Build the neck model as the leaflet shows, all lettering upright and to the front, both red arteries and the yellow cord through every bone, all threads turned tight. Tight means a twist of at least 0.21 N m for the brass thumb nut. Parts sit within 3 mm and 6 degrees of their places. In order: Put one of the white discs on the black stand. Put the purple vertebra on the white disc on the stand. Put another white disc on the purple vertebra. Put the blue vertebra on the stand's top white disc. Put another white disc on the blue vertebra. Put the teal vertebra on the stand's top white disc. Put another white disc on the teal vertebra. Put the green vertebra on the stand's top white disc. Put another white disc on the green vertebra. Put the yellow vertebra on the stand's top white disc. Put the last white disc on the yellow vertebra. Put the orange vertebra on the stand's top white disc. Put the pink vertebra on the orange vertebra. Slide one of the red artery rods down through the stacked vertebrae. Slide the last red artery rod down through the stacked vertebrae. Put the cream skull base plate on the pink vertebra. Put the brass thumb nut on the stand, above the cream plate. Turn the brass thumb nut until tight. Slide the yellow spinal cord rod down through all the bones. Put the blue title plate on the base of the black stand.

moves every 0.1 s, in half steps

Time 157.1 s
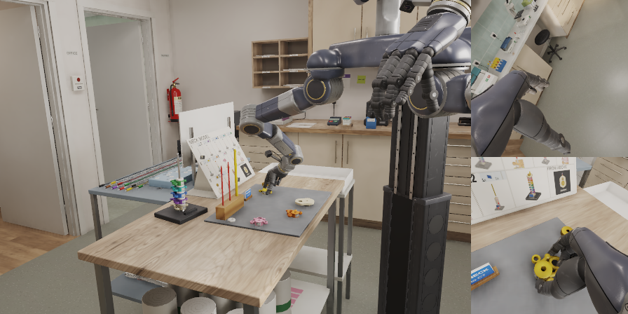C513 R528637661458591493485500599027t515517625i515576626m506543574r490540566l479540560e512548596 L563519393500600500592500540096t515512623i521394624m504394625r487393622l472396602e644519392

Rt500499499i500497499
Rt500503499i501494499m500500499r500500499l500500499
Rt500506498i501492498m500500497r500500497l500500497
Ri501495499
R503488500t501508499i501494499m500500497r500500497
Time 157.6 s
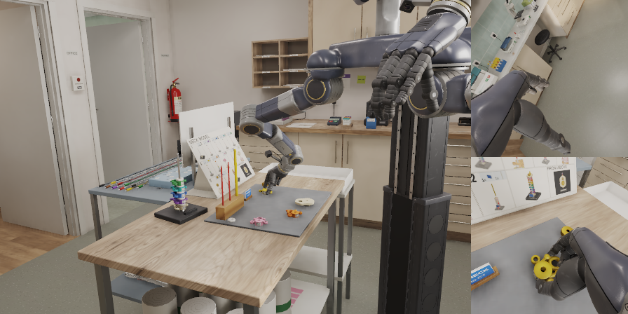C513 R528637661458591493485500599026t515517624i515574625m506543571r490540563l479540557e512548596 L563519393500600500592500540096t515512623i521394624m504394625r487393622l472396602e644519392

R503466500t501509499i501493499m500500497r500500497l500500498
R485446496502492501500t501509499i501491498m500500497l501500498e479466494
R457434489502480501500t501510499i501489498m500500497r500500497l501501498e471456485
R430432483500468500500m500500497r500500497l500501498e467454474
R409438477498460499500t501512498i501488498m500500497l500500498e469460468
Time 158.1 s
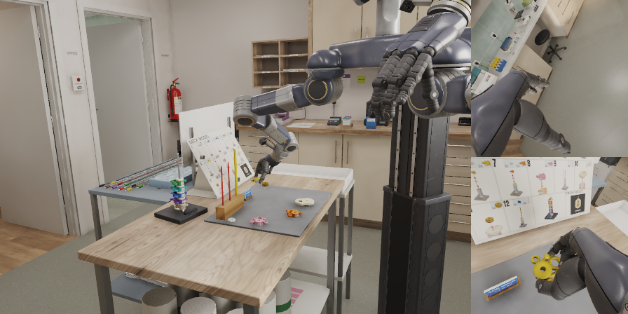C513 R519623658459591489472499596026t515517624i515573625m506543567r491540560l479540554e506539593 L563518393500600500592500540096t515512623i521394624m504394625r487393622l472396602e644519392

R399442474500454500500m500500497r500501497l500500498e472466465
R395444471499452502500e476466469
R395444471499454502500e481470472
R397444472499454502500m500501499r499501499l500501499e484474475
R397442472500454500500e486472476
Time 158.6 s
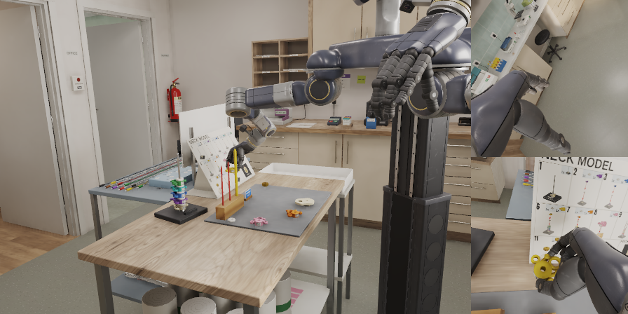C513 R487606649470591471430500572025t515518624i515573625m506544564r490541557l479541552e500530584 L563519393500600500592500540096t515512623i521394624m504394625r487393622l472396602e644519392

R395442471500454500500e489474481
R395442468499454502500t501510499i501490498m500501499r500501499l500501499e493478487
R398444465499454502500t500506499i500494499m500501500e497476495
R401444460500454500500m500500501r500501501l500500501
R403442454502456501500i501493499
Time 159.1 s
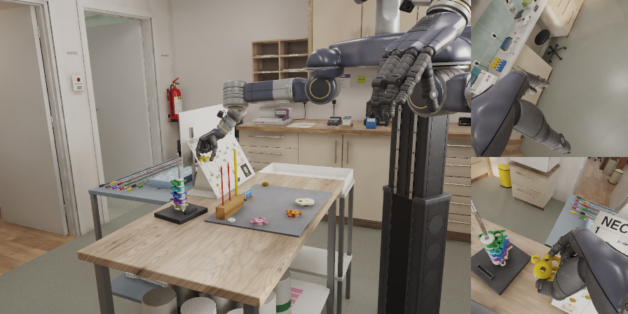C513 R459591638486591461406500534027t515517624i515573625m506545564r490543557l478542552e498523581 L563519393500600500592500540096t515512623i521394624m504394625r487393622l472396602e644519393

R408442445499458502500t501509499i501492499
R413442436499460502500t501510499i501491499l501500500e497480495
R420444430499464502500t501511499i501490498m500500499r500500499l500500499e496476492
R431446426499466502500t501512499i502488498e497480485
R449456432502474501500t500508499i501491498m500501499e493484479
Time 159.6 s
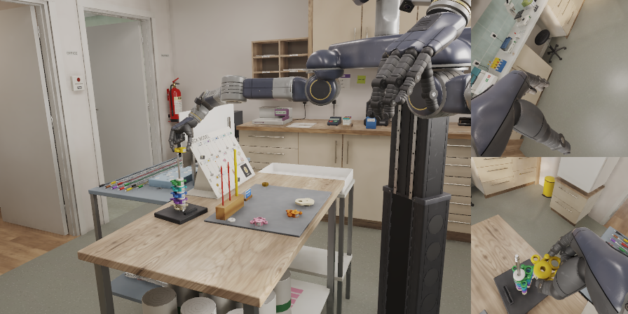C513 R437576620500591458400500499026t516518624i515573625m506544563r490543557l478542551e497518578 L563518393500600500592500540096t515512623i521394624m504394625r487393622l472396602e644519392

R468470447500484503500t500505499i501495499m500500501l501500500e493486479
R485482468499490502500m500500502r500500501l501499501e497496488
R496492489m500499503r500499502l501499502e501500496
Rt500507499i500493499
R502498501t500508499i500492499m500500501
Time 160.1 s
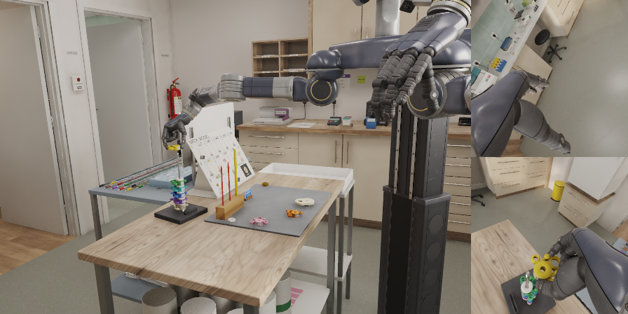C513 R434573614503591458400500493026t515517624i515573625m506544566r490542558l479541553e496517575 L563518393500600500592500540096t515512623i521394624m504394625r487393622l472396602e644519393

Rt501509499i501491499m500501499r500501499l500501499
R506500489501500498500t501511498i502489498m500501498
R513502474502502497500t501512498i502488498m500500497r500501498l500501498
R512506469505502497500t500508499i501492499m500500498
R509512476t500509499i501491498
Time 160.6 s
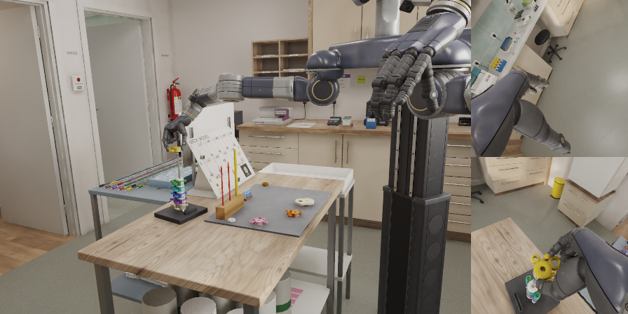C513 R435574609504592460400502494026t515518624i515573626m506545563r490543556l478542551e495516569 L563519393500600500592500540096t515512623i521394624m504394625r487393622l472396602e644519392

R507516488501500498500t500508499i500492498
R504518498t500505500i500495499m500500501l500500501
R503512502m500500502r500500501l501499501
R503506502t500507499i501493499
Rt500509499i501492499
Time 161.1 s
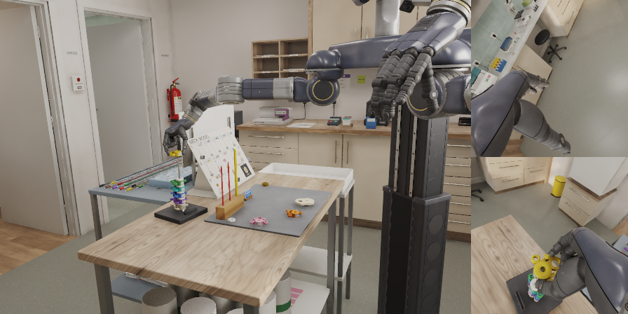C513 R436578608504592460400502494027t515517624i515573625m506545565r490543557l479541552e494518567 L563518393500600500592500540096t515512623i521394624m504394625r487393622l472396602e644519393

Rt500510499i501491499m500500499r499500499
Rt501511498i502490498l500501499
R502508501t501510498m500500498
R502526501t500506499i501493499m500500499
R502550501i500494499m500500501r500500501l500499501e502520507
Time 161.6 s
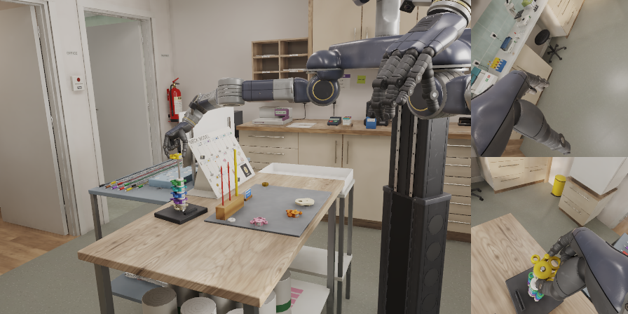C513 R436582608504592460400502494026t515517624i515573625m506545563r490543556l478542551e494520568 L563519393500600500592500540096t515512623i521394624m504394625r487393622l472396602e644519392

R503570500t500507499i500493499
R503576500t501509499i501492499
R502566501t501510499i501491499m500500499r500500499l501500499
R502548501t501511498i502490498
R503532500t500510499i501491499r500501499l500501499
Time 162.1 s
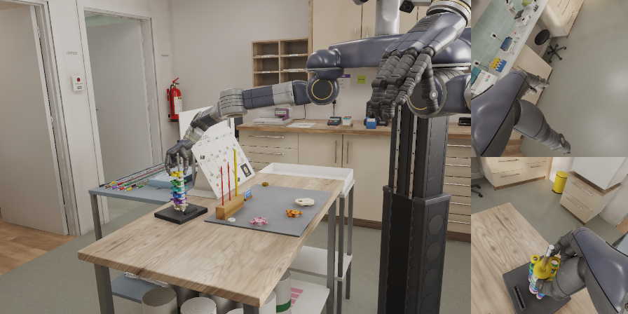C513 R436599608505592460400502494026t515518624i515573625m506545563r490542557l478541551e496529571 L563519393500600500592500540096t515512623i521394624m504394625r487393622l472396602e644519393

R503518500t500506499i501495499
Rm500500501r500500501l500500501
Rm500499502r500499502l501499502
Rt500507499i500493499
Rt500508499i500492499l501500500
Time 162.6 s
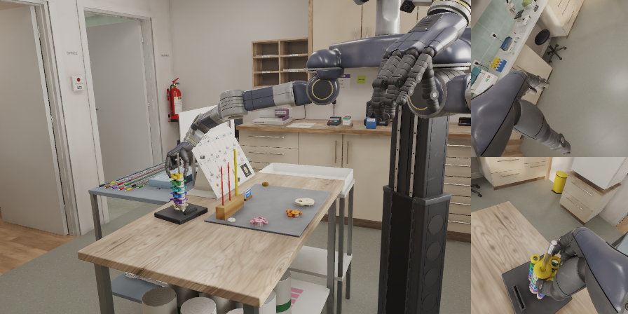C513 R436601608504592460400502494026t515517624i515573625m506544565r490542558l478541553e496531571 L563519393500600500592500540096t515512623i521394624m504394625r487393622l472396602e644519393

Rt500507500i500494500r500500499
Rt500499501i500504501m500500501r500500499
Rt500489502i500516502m500500504r500500502l500500501
Rt500478500i500529499m500500506r500498503l500500503
R502500501t500476499m500500506r500499506l500499503
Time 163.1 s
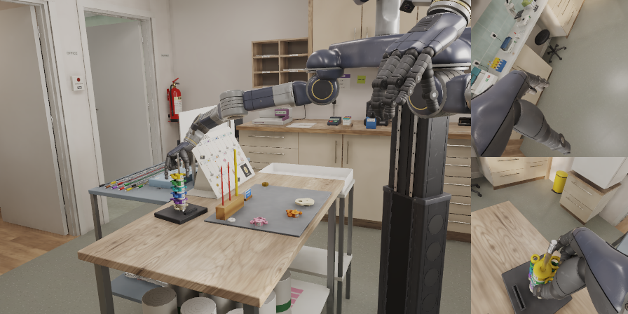C513 R436601608504592460400502494052t515502626i515595627m506544570r490541560l478541554e496531571 L563519393500600500592500540096t515512623i521394624m504394625r487393622l472396602e644519393

Rt500483498i501516496m500500505l501498505
Rt500490498r500500504
Rt500495499m500500502
Rr500500502l500500502
hold
Rr500500501
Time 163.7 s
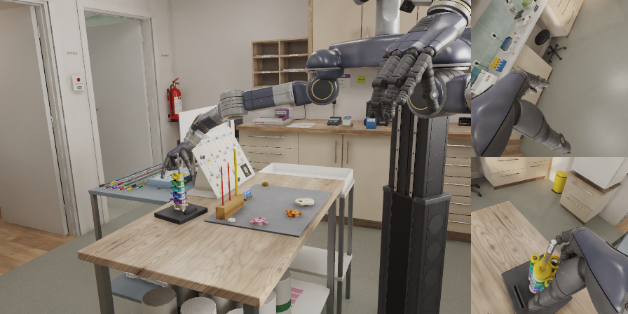C513 R436601608504592460400502494071t515488623i515605623m506544574r490541565l479539559e496531571 L563519393500600500592500540096t515512623i521394624m504394625r487393622l472396602e644519393

hold
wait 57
R503478510t500511501i500487502
R501452521t500516501i500481497e499474514
R499430543500506500500t500515498i500483494e502462527
R501416557500514500500t500512492i500486484e502458532
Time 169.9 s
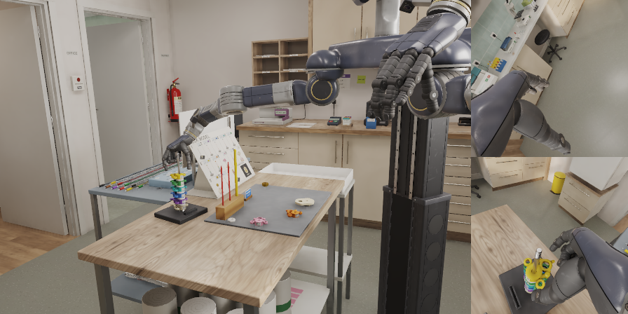C513 R435592613504592460400502496048t515502624i516587621m506544574r490540566l479539560e496526574 L563519393500600500592500540096t515512623i521394624m504394625r487393622l472396602e644519393

R512398537500526500500t501513484i501489486e492444484
R524390501500538500500t501510486i501491491e485430425
R539410473500548500500t500508490i500497497
R555440459500554500500i500498500
R566462452500558500500
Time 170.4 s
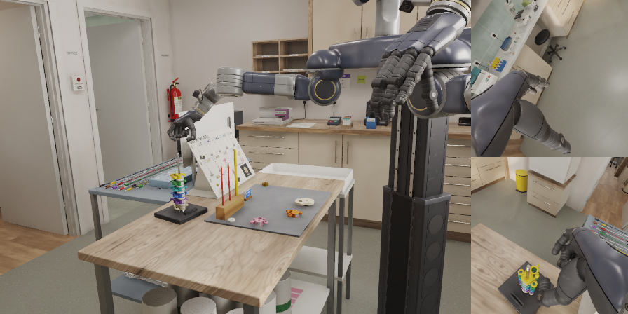C513 R443568614488592462406502534027t516518607i516575608m506544574r490540566l479539560e494510555 L563519393500600500592500540096t515512623i521394624m504394625r487393622l472396602e644519393

R576480448500562500500t500502499i500498499e522470362
R583492446500566500500i500500499e538476354
R586498443500566497500e554486357
R586500443500566497500i500501500e570494359
R586500443501568498500e590492367
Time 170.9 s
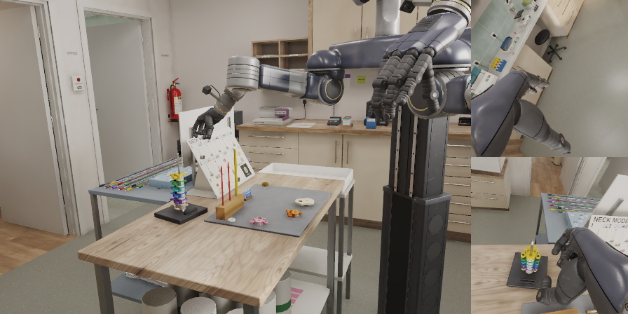C513 R461565601469591474438502578024t516520606i516574607m506544574r490540566l479539560e506505517 L563519393500600500592500540096t515512623i521394624m504394625r487393622l472396602e644519393

R582502445501564498500e603486380
R573504453500556500500e603470405
R566506458500552500500e601464430
R558518462501548498500e593490441
R551526464501546498500e583540443
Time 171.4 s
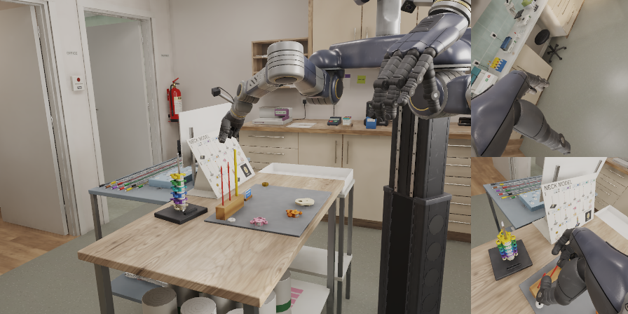C513 R482567586459591496493502600024t516520606i517574607m506544574r490540566l479539560e533499493 L563519392500600500592500540096t515512623i521394624m504394625r487393622l472396602e644519393

R547538466501544498500e577592444
R544568471503544500500
R537600476503542500500
R526620487501530498500
R511626499498520499500
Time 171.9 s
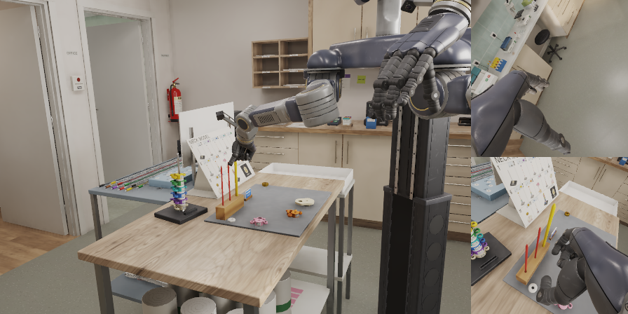C513 R492589579461591513530500595024t516520606i517574607m506544574r490540566l479539560e549528484 L563519392500600500592500540096t515512623i521394624m504394625r487393622l472396602e644519392

R502628504498514499500
R502626504500512500500e498576522
R502622501500510500500e499570524
R502614501498510499500e499568527
R503588502498508499500e499552524
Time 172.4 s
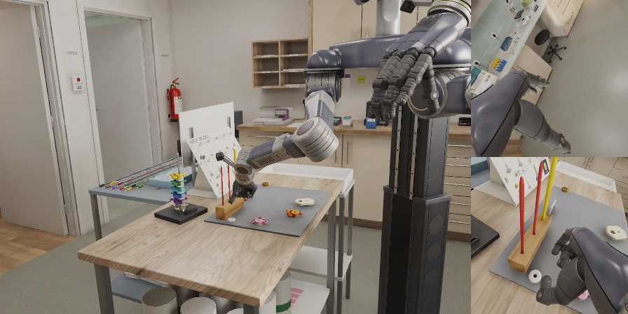C513 R493623579463591517541500591024t516520606i517574607m506544574r490540566l479539560e549550490 L563519392500600500592500540096t515512623i521394624m504394625r487393622l472396602e644519392

R503558502499506502500
R502528501
hold
R500500503498500499500
R500498503
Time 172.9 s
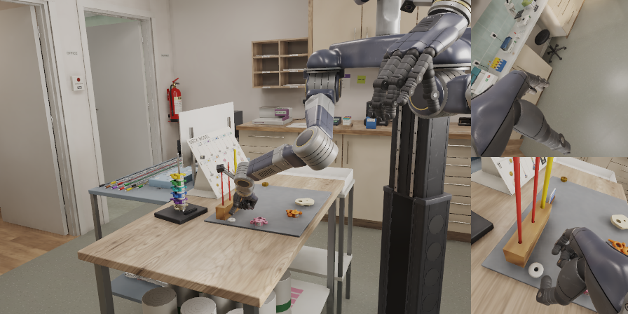C513 R493631579463591518544500590024t516520606i517574607m506544574r490540566l479539560e549555493 L563519393500600500592500540096t515512623i521394624m504394625r487393622l472396602e644519393

hold
hold
hold
R500500503
R498500503
hold
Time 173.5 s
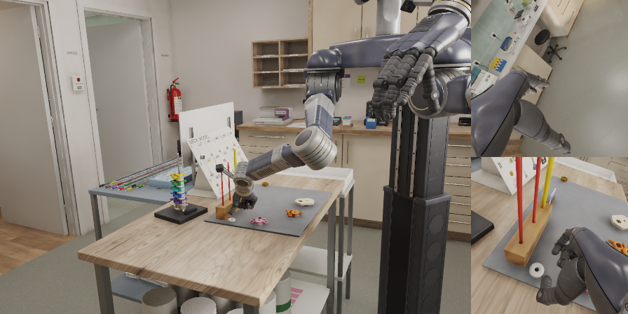C513 R493631579463591517544500590024t516520606i517574607m506544574r490540566l479539560e549554493 L563519392500600500592500540096t515512623i521394624m504394625r487393622l472396602e644519393

R500500503
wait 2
R491516508
R480532512
R479542514
R483546512
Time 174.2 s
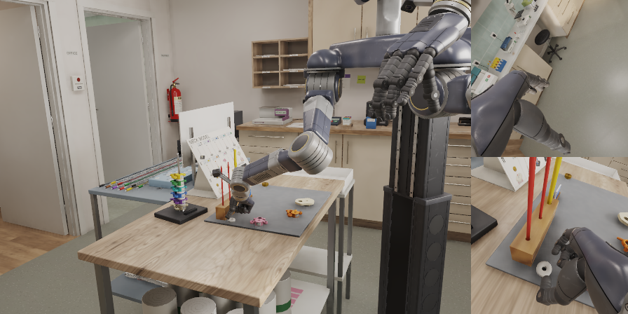C513 R489637581463591517544500590024t516520606i517574607m506544574r490540566l479539560e546559497 L563519392500600500592500540096t515512623i521394624m504394625r487393622l472396602e644519392

R492536507e492520517
R499520502
R502508501
hold
hold
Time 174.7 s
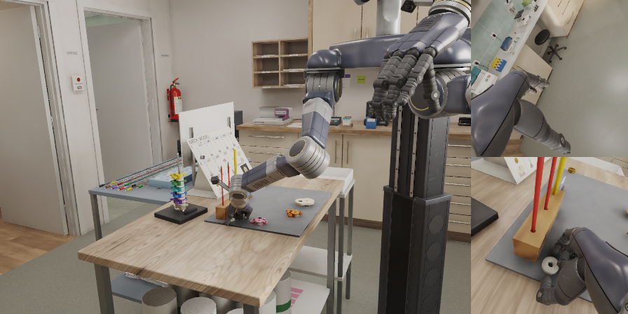C513 R488642581463591517544500590024t516520606i517574607m506544574r490540566l479539560e546562499 L563519392500600500592500540096t515512623i521394624m504394625r487393622l472396602e644519393

Ri500500501
Rt500503501i500496501
Rt501511501i501489501
Rt501511500i501488500
Ri501495500
R500502503t499501500
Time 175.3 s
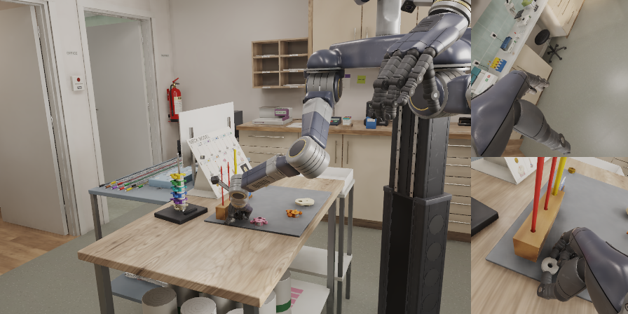C513 R488642581463591517544501590013t517527607i517566608m506544574r490540566l479539560e545562499 L563519392500600500592500540096t515512623i521394624m504394625r487393622l472396602e644519392

Rt499497499i500497498m500500499r500500499l500500499
Rt500499498i501494497m500500497r500500497l501500497
Rt500501498i501493497
Rt500503499i501495498m500500497r500500497
Rt500505499i501494499m500500497r500500497l501500497
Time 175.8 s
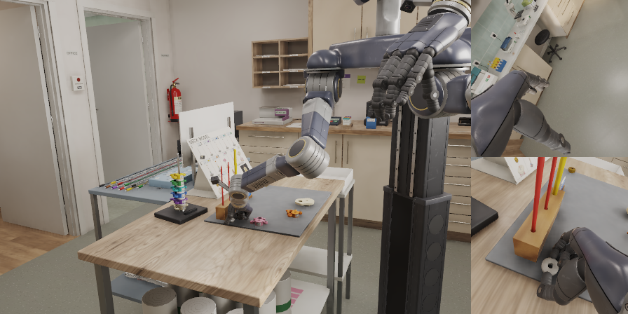C513 R488642581463591517544501590013t518526606i518564607m506544571r490540563l479539557e546562499 L563519393500600500592500540096t515512623i521394624m504394625r487393622l472396602e644519392

Rt500503499i501495499m500500497
Rt499501499i500497499m500500497r500500497
Ri500496498m500500497r500501497l500501498
Rt499500499i500496499r500501498l500501499
R500498503
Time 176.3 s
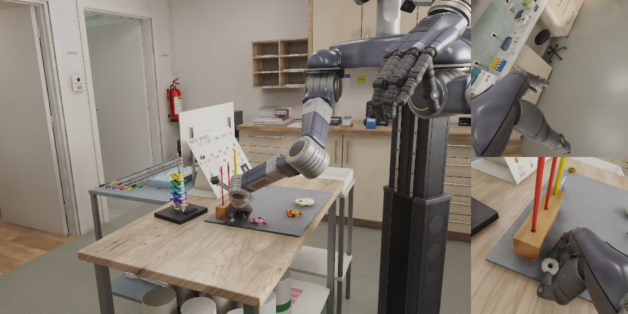C513 R488642581463591517544500590014t517526606i518564608m506544566r490541559l479540553e546562499 L563519393500600500592500540096t515512623i521394624m504394625r487393622l472396602e644519392

R500478503l500501500
R499454502502500501500
R487428487501500508500e507462472
R473410473502500517500e516456467
R460404463503500525500t500502499m500500501e528462468
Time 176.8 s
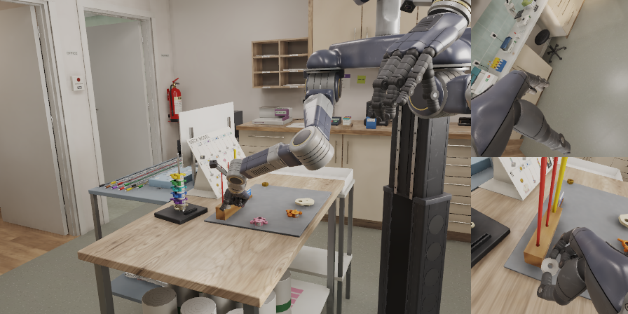C513 R484627578458589518544502590014t517525606i518564608m506544566r490541559l479541553e547555493 L563519393500600500592500540096t515512623i521394624m504394625r487393622l472396602e644519393

R452404457505502529500i501496498m500501500e535472474
R446402462505502529500t500503499i501495498m500501499r499501499l500500499e528476481
R441402474505502527500t500503499m500501498r499501498e510476487
R435404495502502520500t500504498i501494497m500500497l500501498e479474494
R431406517501500511500t500504498i501493497m500500498r500501498e448466502
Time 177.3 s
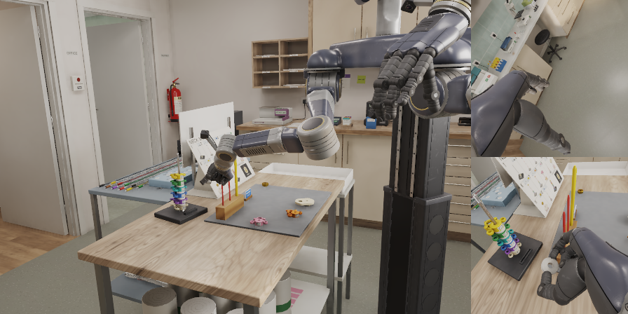C513 R466597570437575522544510589013t518527606i518565608m506545564r490542557l478541552e550547489 L563519392500600500592500540096t515512623i521394624m504394625r487393622l472396602e644519392

R430416547500500500500e415456514
R430428572497498490500t500502499i501493497e391450531
R437444593496498482500t499503498m500500499e378444552
R444458606497498475500e382452570
R452468610497498472500e387458589
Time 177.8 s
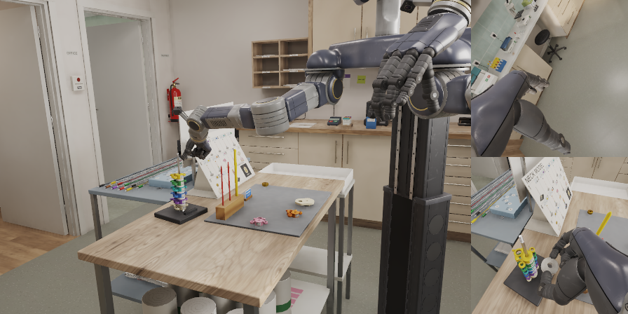C513 R449581593450584520544505590013t518527607i517565608m506545563r490543556l478542551e521533500 L563519393500600500592500540096t515512623i521394624m504394625r487393622l472396602e644519393

R458476605497498472500e406470594
R468484582497498478500t499502499e434484580
R481490554498500486500t499501499i501494497e460490557
R492494527498500493500t499500499i501495498
Ri501496498m500500502r500500501l500499501
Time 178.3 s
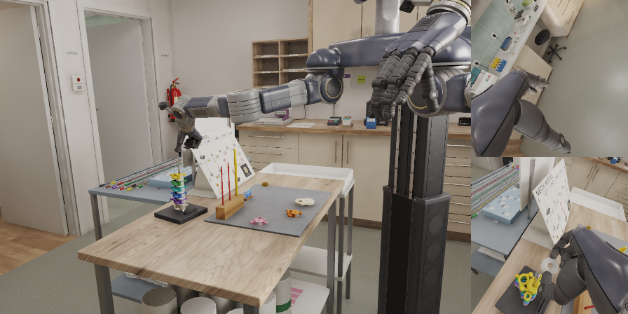C513 R443578609464592517543500590014t517526607i518565608m506545563r490543556l478542551e504527518 L563519393500600500592500540096t515512623i521394624m504394625r487393622l472396602e645519393

Rm500500503r500500502l501499502
Rr500499502
Rm500500502
hold
hold
R502502501
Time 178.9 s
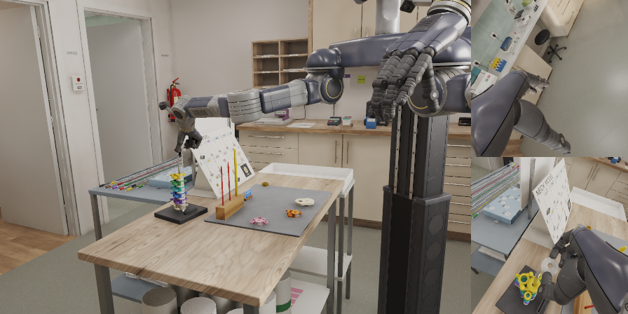C513 R443578608464591517543500590014t517526607i518564608m506545566r490542558l479541553e504527518 L563519393500600500592500540096t515512623i521394624m504394625r487393622l472396602e645519393

hold
hold
hold
R487500497
R474502495
R478508498
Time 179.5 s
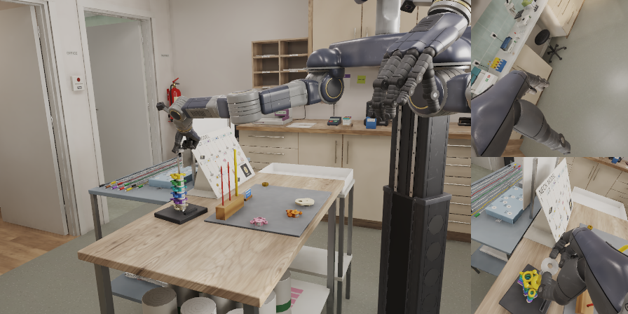C513 R440578607463591517543500590014t517526607i518564608m506545566r490542558l479541553e504528519 L563519393500600500592500540096t515512623i521394624m504394625r487393622l472396602e645519393

R489514501
R496516499
R502514501
R503508502
hold
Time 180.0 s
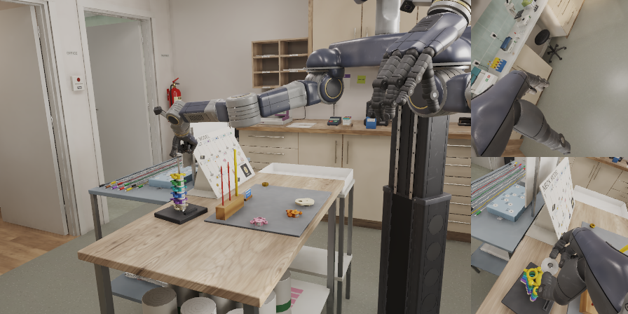C513 R438582607464591517543500590014t517526607i518564608m506545566r490542558l479541553e503530521 L563519393500600500592500540096t515512623i521394624m504394625r487393622l472396602e645519393

R502500501
hold
R502504501
R502524501
R502548501e501522506
R503566502e501530508
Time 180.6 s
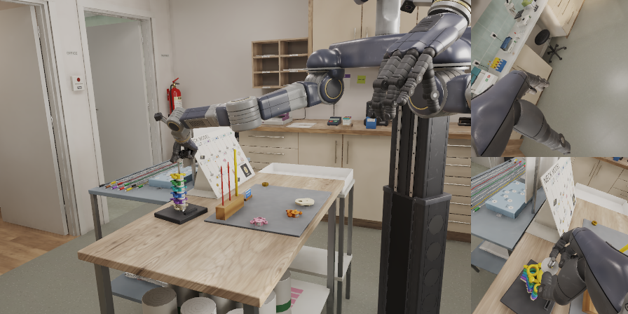C513 R438589607463591517543500590014t517526606i518565608m506545566r490542558l479541553e504533521 L563519393500600500592500540096t515512623i521394624m504394625r487393622l472396602e645519393

R500572503t501501500r500500501l500500501e503540512
R500558503e503534512
R502536501
R503516500
hold
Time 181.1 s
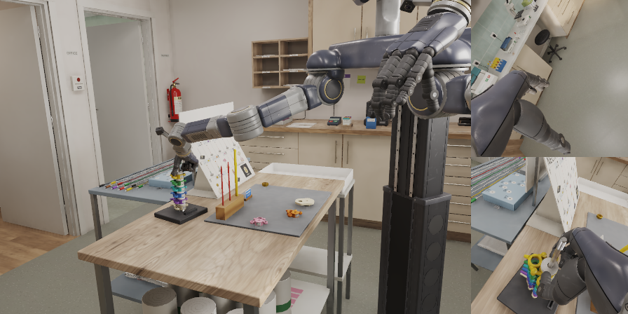C513 R438601607463591517543500590014t518526607i518565608m506545566r490542559l478541554e504540524 L563519393500600500592500540096t515512623i521394624m504394625r487393622l472396602e644519393

hold
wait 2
Ri500497499
Rt500500499i500499500
Rt500499500i500501500
Rt500498500i500502500
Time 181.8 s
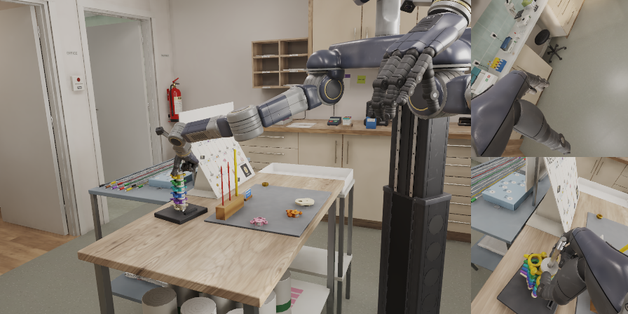C513 R438601607463591517543500590014t519525607i518565608m506545566r490542559l478541554e504540523 L563519393500600500592500540096t515512623i521394624m504394625r487393622l472396602e644519393

Rt500496501i500503500
Ri500503500
Rt500498500i500503500
Rt499500500i499503500
Rt499501499m500499504r500499503l500500502
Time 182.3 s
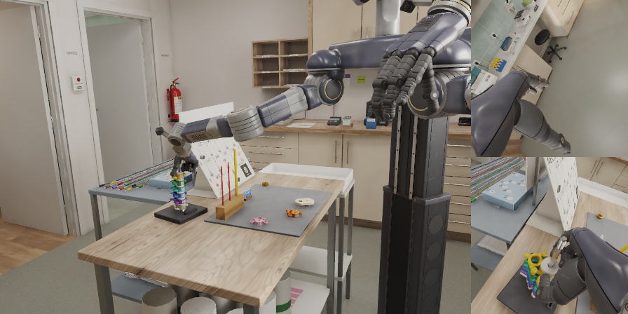C513 R438601607463591517543500590020t518522607i517569608m506545566r490542559l478541554e504540523 L563519393500600500592500540096t515512623i521394624m504394625r487393622l472396602e644519393

Rm500499505r500498503
R503496502t499501499m500500506r500498503
R508486499m500500504r500499503l500500502
R517476495m500500503r500501503
R530468488r500500502
